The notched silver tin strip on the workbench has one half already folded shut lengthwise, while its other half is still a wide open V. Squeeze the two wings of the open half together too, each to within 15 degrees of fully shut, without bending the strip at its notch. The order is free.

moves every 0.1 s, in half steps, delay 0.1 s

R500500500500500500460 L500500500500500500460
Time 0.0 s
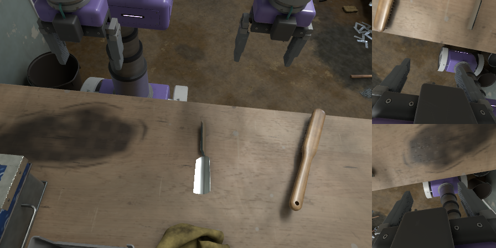C560 R460597335500600500400500507094e419506389 L544599344500600500400500507094e527501406

R499502494500496498460 L492502492500500500460
R495506489497488497460 L480506476500500500460
R493510479494478493500 L466514457500498500464
R491514471492470490500 L454520441
R488514466491468488468 L446524432
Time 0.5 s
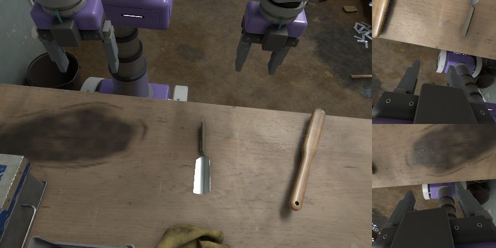C560 R459598332504600497400504495077e417507388 L539601338500600500400500506050e527503402

R488514466489466488500 L443526431
R490514465489466488500 L444530433500498500500
R490514465491464488500 L446534434
R488516466491464486500 L451542435
R488516466489466486500 L452550441498498500500
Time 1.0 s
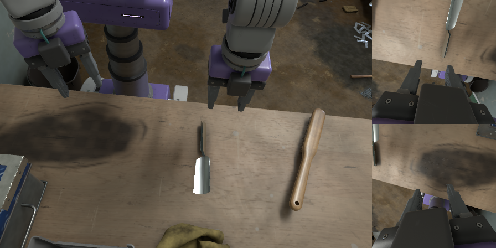C560 R456602323517598492408513462052e408510383 L524610320500600501400500506050e523511385

R491512471492470490500 L464552457
R493508479494478493500 L480546474
R497506488497486495500 L493532489
R499502496 L498514498
hold
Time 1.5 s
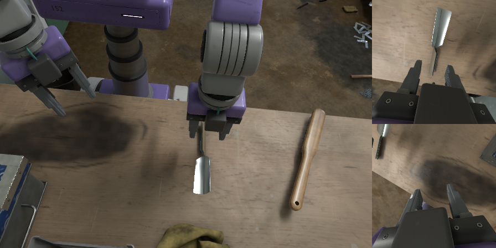C560 R454605317527596491420517443052e401515378 L517621311500600500400500504050e519520373

L500500500
L502500500500500500486
L502514500
L502536500
L502554502
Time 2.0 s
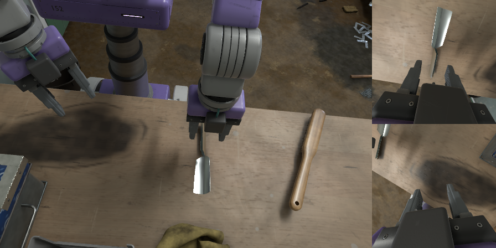C560 R454605317527596491420517443052e401515378 L517623311500600500400500505050e519521373

L502562502
L502554502
L500538500
R500500500 L500520500
hold
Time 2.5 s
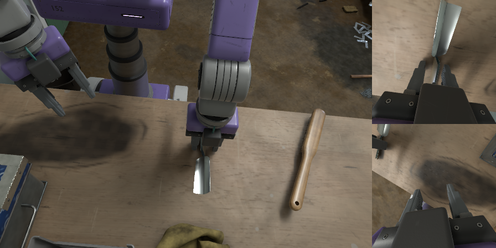C560 R454605317527596491420517443052e401515378 L518636312500600500400500504036e519528368

L500500500
L500500500500502500464
hold
hold
hold
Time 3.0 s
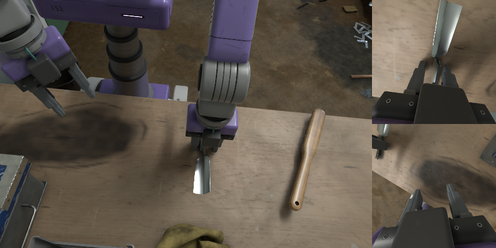C560 R454605317527596491420517443052e401515378 L518637312500600500400500505036e519528368

hold
hold
hold
hold
R502504500498494498500 L498492500500506498500
R506510499495484495500 L496486501500516498500
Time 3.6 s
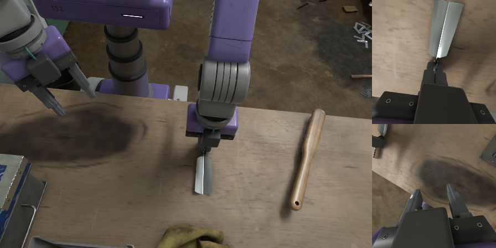C560 R454605317527596491420517443052e401515378 L518637312500600500400500505006e519528368

R507518496492476492500 L491480504500526500500
R507522496492470490500 L485478507500532502500
R509522496491466488500 L482480512500536500500
R509522496491466488500 L477486515500538500500
R509520496489466488500 L475490516500536500500
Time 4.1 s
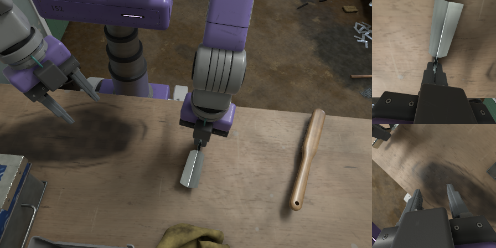C560 R456610316536593492436518425052e396520374 L515632313500600500404500530006e520524370

R512522497489466488500 L475492516500536500500
R512522499491466488500 L473496516500536500500
R510522500491466488500 L471500517502536500500
R508522498491466488500 L472500514500536500500
R510522498491466488500 L473502516500536500500
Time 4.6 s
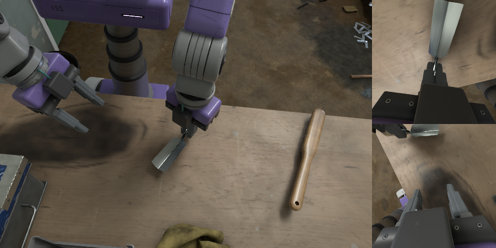C560 R459615315548588497466516407052e389530369 L508630318500600500420500560006e519521372

R510522500491466488500 L473504516500536500500
R511522502491466488500 L473506516500536500500
R510522500491466488500 L475508516500536500500
R510522500489466488500 L475510516500536502500
R509524502489466488500 L477514515500536502500
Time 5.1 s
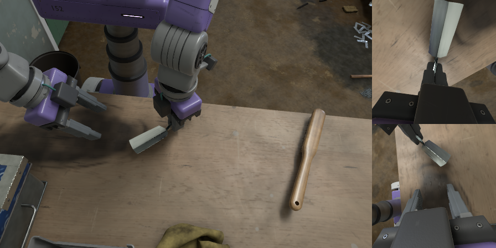C560 R462621315557582507499510400052e384544364 L501631322500600500445500584006e518520373

R509522504491468488500 L481518515500534500500
R509518504493474489500 L486516509500528500500
R507512503494480493500 L491514504500522500500
hold
hold
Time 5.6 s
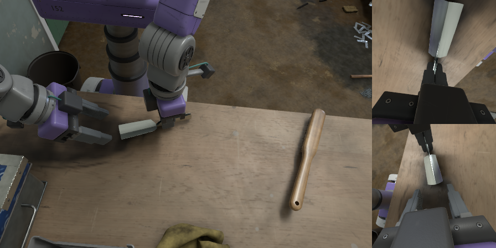C560 R464627316562577517526500404052e384555361 L496635325500600500471500596006e518522371

L500500500500500500500
hold
R504504501500500500496
R522518507 L502502500
R540532512
R540534512
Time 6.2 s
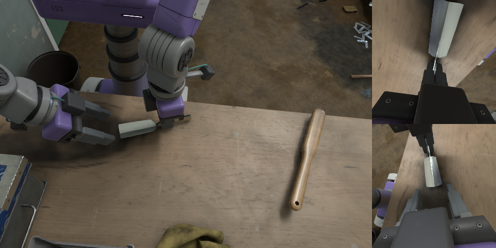C560 R466628317562577517527500404049e386556360 L496636325500600500473500596006e518522371

R526528506 L500500500
R513514503
hold
hold
R500500500500500500485
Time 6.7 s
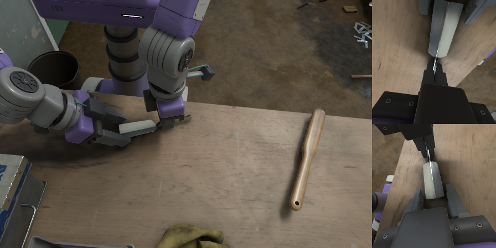C560 R472634318562577518527500404048e390559359 L496636325500600500473500596006e518522371

hold
hold
hold
R500500500500500500494
hold
hold
hold
L500500500500500500536
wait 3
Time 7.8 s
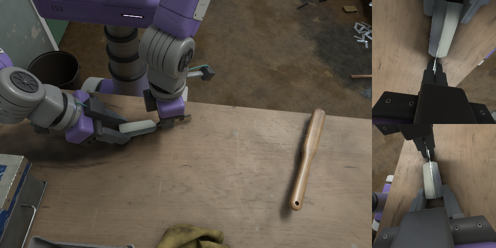C560 R472634318562577517527500404036e390559359 L496636325500600500473500596006e518522371

hold
hold
hold
hold
L487500497
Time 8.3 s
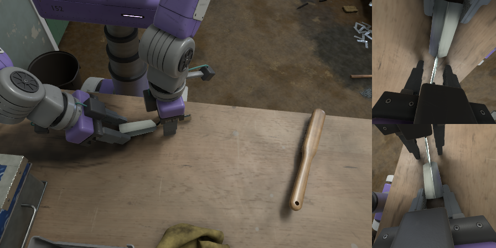C560 R472634318562577518527500404036e390559359 L496636325500600500473500596042e518522371

L465500491
L447498485
L438498481
L445498484
L460498488
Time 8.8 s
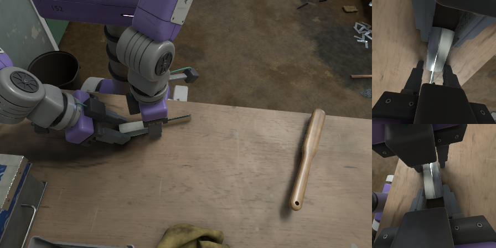C560 R472634318562577518527500404036e390559359 L486636322500600500473500596042e512524368

L478498493
hold
hold
R500500500500500500490 L500500500500500500460
L500500500500500500460
L500500500500500500460
